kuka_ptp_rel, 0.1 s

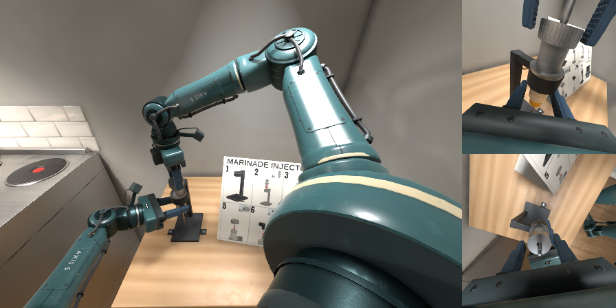R joints -48 140 39 98 -60 68 145, 475 -260 1016, 0 -1 -100, -96 29 0, 55. L joints 53 -17 -50 35 -74 61 -87, 474 -262 912, -22 -94 -26, -97 23 1, 46. Torso joints 401. Base. Head -49 32. Camera 88 -68 1352, 56 -64 -52, -75 -66 0

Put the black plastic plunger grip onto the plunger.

R: PTP_REL {A1 0.82, A2 0.04, A3 0.21, A4 -0.21, A5 0.61, A6 0.92, A7 -0.26}
L: PTP_REL {A1 -0.42, A2 1.59, A3 -0.16, A4 2.36, A5 -0.07, A6 0.30, A7 1.11}
